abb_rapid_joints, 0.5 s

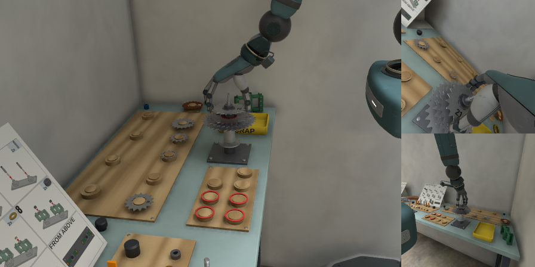R joints 2 18 138 -14 -2, 491 -1 138, 0 -2 -100, 100 -1 0, 85, tips 15 -4 125, 24 96 125, 7 96 125. Torso joints 630. Base. Camera 329 951 533, 22 -87 -44, -97 -22 -5
MoveAbsJ [2.0,18.3,138.4,-14.0,-1.9], vmax, fine, tool0;
g_MoveTo 84.9;
Set_thumb [15.5,-3.6,124.6];
Set_index [23.6,96.3,125.2];
Set_middle [6.6,96.3,125.4];
Set_torso [629.7];
Set_base [0.0,0.0,0.0];

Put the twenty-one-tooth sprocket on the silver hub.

MoveAbsJ [1.8,19.5,138.3,-15.1,-4.4], vmax, fine, tool0;
g_MoveTo 70.2;
Set_thumb [15.0,2.8,125.2];
Set_index [23.9,93.2,126.3];
Set_middle [6.6,93.9,125.5];
Set_base [0.1,0.0,0.0];
